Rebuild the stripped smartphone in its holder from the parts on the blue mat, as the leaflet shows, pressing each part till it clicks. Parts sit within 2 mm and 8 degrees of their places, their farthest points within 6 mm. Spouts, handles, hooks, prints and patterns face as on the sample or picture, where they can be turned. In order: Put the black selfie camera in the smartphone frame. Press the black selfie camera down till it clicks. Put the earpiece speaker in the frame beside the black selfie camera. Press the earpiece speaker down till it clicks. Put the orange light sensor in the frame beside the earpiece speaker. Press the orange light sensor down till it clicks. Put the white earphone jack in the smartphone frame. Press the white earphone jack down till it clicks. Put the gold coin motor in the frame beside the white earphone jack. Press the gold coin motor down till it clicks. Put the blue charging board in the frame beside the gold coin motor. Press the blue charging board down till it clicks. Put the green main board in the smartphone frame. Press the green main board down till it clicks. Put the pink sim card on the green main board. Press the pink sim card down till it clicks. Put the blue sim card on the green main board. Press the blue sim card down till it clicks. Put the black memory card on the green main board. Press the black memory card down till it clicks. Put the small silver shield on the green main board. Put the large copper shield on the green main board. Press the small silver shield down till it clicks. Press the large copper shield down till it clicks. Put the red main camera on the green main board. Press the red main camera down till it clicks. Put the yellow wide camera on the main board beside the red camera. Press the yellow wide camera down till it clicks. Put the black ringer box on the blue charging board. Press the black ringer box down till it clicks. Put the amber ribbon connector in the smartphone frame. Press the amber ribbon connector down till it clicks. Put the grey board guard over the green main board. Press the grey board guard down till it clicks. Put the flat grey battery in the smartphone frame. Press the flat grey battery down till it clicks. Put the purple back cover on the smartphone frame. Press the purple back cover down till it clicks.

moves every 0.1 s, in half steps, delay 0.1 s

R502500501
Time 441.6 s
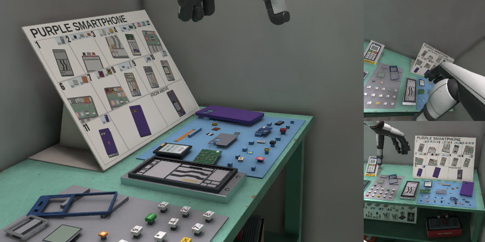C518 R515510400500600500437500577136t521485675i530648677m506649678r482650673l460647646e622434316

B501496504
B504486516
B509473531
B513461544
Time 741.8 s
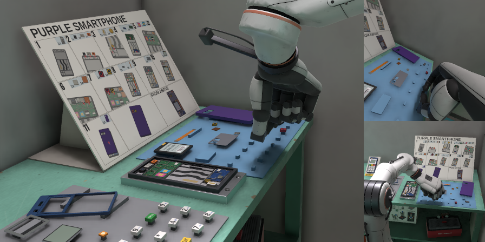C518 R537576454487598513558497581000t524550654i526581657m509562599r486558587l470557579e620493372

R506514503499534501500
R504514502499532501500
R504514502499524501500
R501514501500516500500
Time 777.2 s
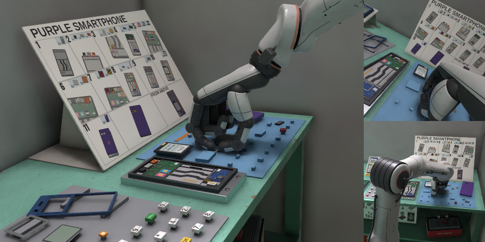C518 R513585462489598485411498546000t524551654i526580657m509562600r487558589l470556580e612484387

Rt500497500i500503500
Rt500497500i499503500
Rt500496500i499504500l501500500
Ri499504500
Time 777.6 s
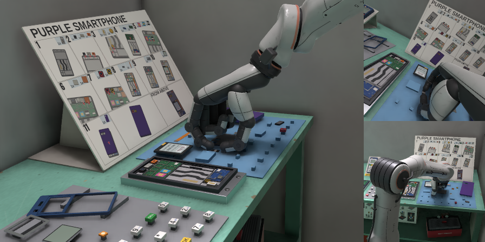C518 R513585462489598485412497547003t524548654i525583657m509562599r486558588l469557579e612484387

Rt500499500
Ri500502499
hold
Rt500501500
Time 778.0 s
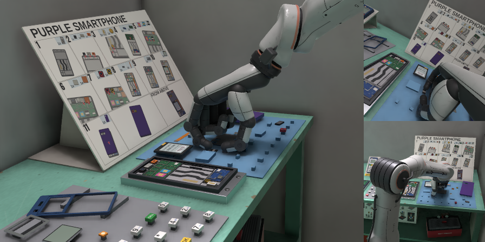C518 R513585462489598485412497547007t524546654i525587656m509562599r486558588l470557579e612484387

Ri500499500
hold
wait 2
R503496497497500494500t500494500i499507500m500500503r500500503l500499502
R507496496496500490500t500488500i498515500
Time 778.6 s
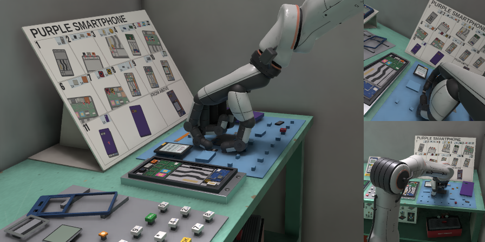C518 R514585462490598484412498547006t524547654i525586656m509562599r486558588l470557579e612484387

R507496496496500490500t499486502i497519500m500500503l500500502
R507494496496500490500t499490502i498516500m499500504r499500503l500500502
R507494496497500489500t499495500i498510499l500500502
R507494496497500491500i499504500
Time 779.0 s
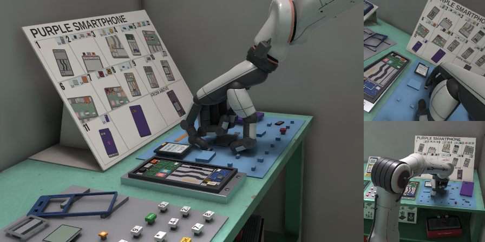C518 R516584461498598481412507547031t523532655i522608656m509562604r486558592l469556583e611484388

R507498496497500494500i499500500m500500501r500500501l501499502
R509498497i500498501
R509498495i500496500
R509498495i500495500
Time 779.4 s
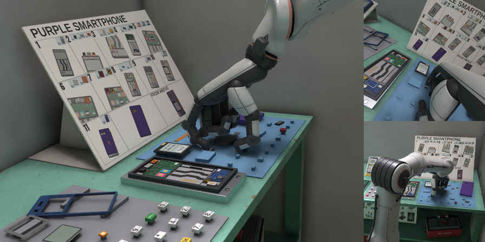C518 R517584460501598480412510547031t523532654i522607656m508562605r486557594l470555585e611484387

R507498496i500495500
Ri500496500
Ri500497500
Ri500498500
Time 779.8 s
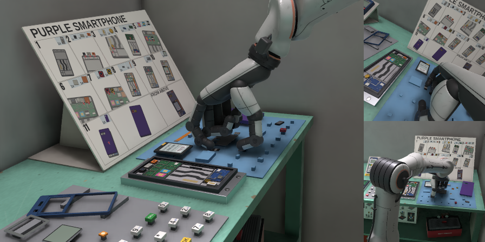C518 R518584460501598480412510547029t523532654i523602656m509562605r486557594l470555585e611484387

R503496497
R504492496t500499503i499500503
R506492497i499501504
Rt500499503i499502504
